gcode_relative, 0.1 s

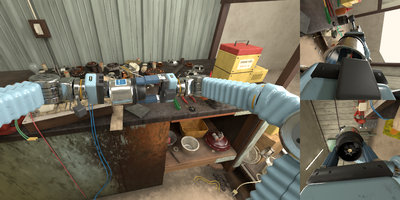R 441 -51 190, -2 100 1, 13 1 -99, 70. L 448 -8 194, 9 -98 -18, -35 -20 92, 21. Camera 59 -16 416, 81 -15 -57, -18 -98 0

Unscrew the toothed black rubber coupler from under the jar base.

T1 G91 G1 X0.0 Y0.0 Z0.0 A0.0 B0.0 C0.0 S59.9
T2 G91 G1 X0.0 Y0.0 Z0.0 A0.0 B0.0 C0.0 S17.9
